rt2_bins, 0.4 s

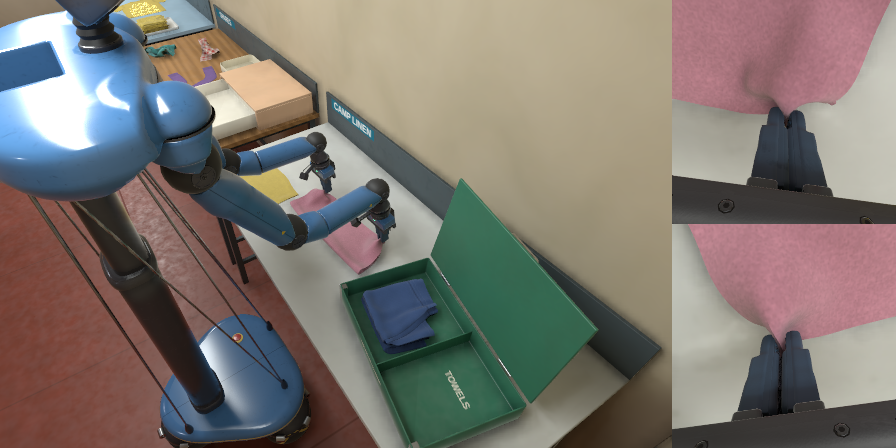R 612 -167 55, 15 0 -99, -1 100 0, 6. L 598 163 53, 14 0 -99, -2 100 0, 4. Base. Camera -39 -937 1111, 37 61 -70, 83 -55 -4

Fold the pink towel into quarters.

0 113 128 152 128 128 128 234 113 128 152 128 128 128 255 128 128 128
